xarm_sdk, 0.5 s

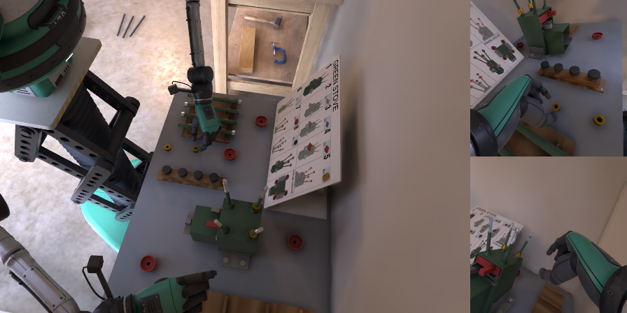R 444 -367 230, 59 49 -64, 68 14 72, 20, tips 15 23 124, 15 71 125, 7 43 74, -10 40 66, -21 39 60. L 316 57 38, -28 -29 -92, -71 71 0, 18, tips 15 -23 124, 15 -70 125, 7 -44 74, -10 -41 66, -21 -39 59. Base. Camera 511 -445 883, -7 49 -87, 99 17 2
right.set_servo_cartesian([443.8, -366.8, 229.8, 131.6, -14.5, 117.6])
right.set_gripper_position(174)
right.move_thumb(14.9, 22.6, 124.5)
right.move_index(14.9, 71.1, 125.0)
right.move_middle(6.5, 43.4, 74.1)
right.move_ring(-9.8, 39.7, 66.1)
right.move_little(-21.1, 38.9, 59.7)
left.set_servo_cartesian([316.5, 57.2, 37.9, -179.7, -23.7, -135.1])
left.set_gripper_position(164)
left.move_thumb(14.8, -23.4, 124.4)
left.move_index(15.3, -70.1, 125.1)
left.move_middle(6.6, -43.7, 74.1)
left.move_ring(-9.9, -40.6, 65.9)
left.move_little(-21.0, -38.9, 59.3)
base.move(0.0, 0.0, 0.0)

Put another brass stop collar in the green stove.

right.set_servo_cartesian([443.7, -366.7, 229.9, 131.6, -14.5, 117.6])
right.set_gripper_position(175)
right.move_thumb(14.8, 22.7, 124.5)
right.move_index(14.8, 70.8, 125.0)
right.move_middle(6.5, 43.5, 74.3)
right.move_ring(-9.8, 39.8, 66.1)
right.move_little(-20.9, 38.8, 59.8)
left.set_servo_cartesian([308.8, 52.2, 15.1, -179.7, -23.6, -135.6])
left.set_gripper_position(169)
left.move_thumb(14.9, -22.8, 124.7)
left.move_index(15.2, -70.0, 125.0)
left.move_middle(6.5, -43.7, 74.3)
left.move_ring(-9.6, -40.7, 66.3)
left.move_little(-20.7, -38.9, 59.3)
base.move(0.0, 0.2, 0.0)
